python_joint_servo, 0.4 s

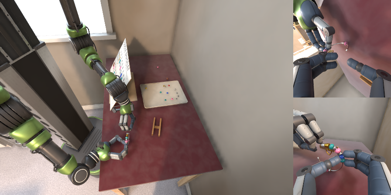R joints 15 0 45 85 -87 -52, 465 -97 64, 80 60 0, 59 -79 17, 5, tips 0 -12 129, 12 11 130, -12 11 130. L joints -30 -11 93 -12 -62 -46, 444 -24 70, 41 -65 -64, 13 74 -66, 20, tips 0 19 130, 12 -18 131, -12 -18 131. Torso joints 755. Base. Camera 625 -303 732, -20 61 -77, 94 35 2
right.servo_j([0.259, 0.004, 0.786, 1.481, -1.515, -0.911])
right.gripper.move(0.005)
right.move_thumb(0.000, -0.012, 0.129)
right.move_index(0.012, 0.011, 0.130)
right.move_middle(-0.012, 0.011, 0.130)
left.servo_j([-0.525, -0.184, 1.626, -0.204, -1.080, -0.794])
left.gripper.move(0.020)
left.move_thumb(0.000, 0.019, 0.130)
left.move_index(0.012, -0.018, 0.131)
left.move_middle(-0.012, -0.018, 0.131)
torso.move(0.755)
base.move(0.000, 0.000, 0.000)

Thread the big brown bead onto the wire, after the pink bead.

right.gripper.move(0.000)
right.move_thumb(0.000, -0.008, 0.127)
right.move_index(0.012, 0.005, 0.127)
right.move_middle(-0.012, 0.007, 0.129)
left.servo_j([-0.577, -0.211, 1.672, -0.155, -1.195, -0.218])
left.move_index(0.012, -0.017, 0.131)
